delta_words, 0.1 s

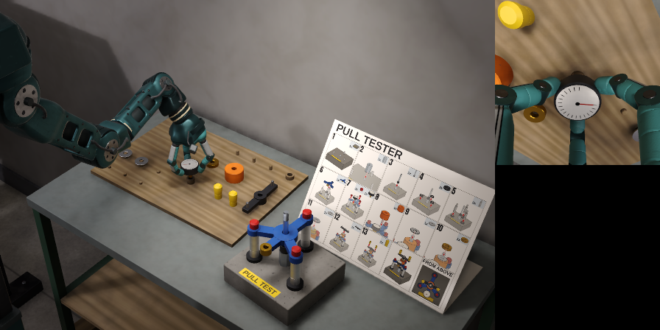R -165 1205 1570, 0 100 0, -96 0 29, 42, tips 0 -29 152, 26 15 152, -26 15 152. Base. Camera 1271, -1 61 79, 100 1 0

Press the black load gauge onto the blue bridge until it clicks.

R up 34 close 15t500532483i461477473m539477473 B500500500
